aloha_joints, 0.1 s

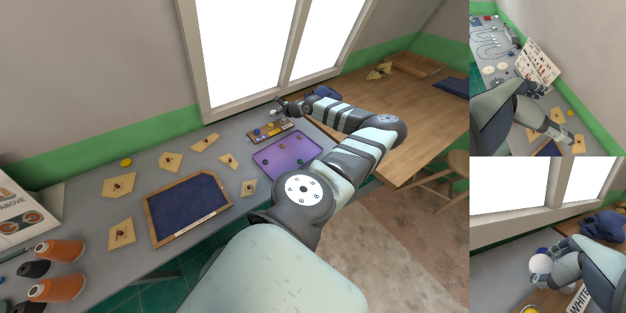R joints 79 110 84 92 27 19 -17, 364 -702 62, 61 6 -79, 9 -100 0, 24, tips 13 14 105, 13 64 105, 6 36 54, -8 34 49. L joints 166 29 70 91 79 -29 54, 466 123 506, 48 -68 -56, -56 -73 40, 81, tips 13 10 103, 18 -89 104, 3 -89 105, -11 -90 102. Torso joints 664. Base. Head -50 54. Camera 99 -58 587, 38 -45 -81, -77 -64 0
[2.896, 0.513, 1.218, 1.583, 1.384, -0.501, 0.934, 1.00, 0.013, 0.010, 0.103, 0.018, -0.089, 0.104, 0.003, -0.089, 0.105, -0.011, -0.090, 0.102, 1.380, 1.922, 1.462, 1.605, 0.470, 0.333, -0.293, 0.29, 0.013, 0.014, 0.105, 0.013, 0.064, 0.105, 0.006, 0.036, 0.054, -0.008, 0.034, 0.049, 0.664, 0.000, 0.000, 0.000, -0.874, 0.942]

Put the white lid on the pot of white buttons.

[2.894, 0.512, 1.217, 1.582, 1.383, -0.500, 0.934, 1.00, 0.013, 0.010, 0.103, 0.018, -0.089, 0.104, 0.003, -0.089, 0.105, -0.011, -0.090, 0.102, 1.377, 2.022, 1.425, 1.620, 0.417, 0.261, -0.342, 0.11, 0.014, 0.029, 0.102, 0.015, 0.049, 0.102, 0.006, 0.037, 0.053, -0.008, 0.035, 0.048, 0.664, 0.000, 0.000, 0.000, -0.873, 0.942]
